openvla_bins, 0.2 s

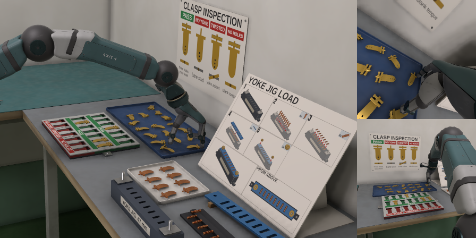R 26 71 1639, -20 93 32, 96 13 24, 58, tips 15 -3 124, 15 96 126, 6 44 74. Base. Camera 672, 6 -93 -35

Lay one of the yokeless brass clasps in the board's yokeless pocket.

133 125 129 126 125 118 130 128 134 127 128 123 125 128 128 128 128 128 128
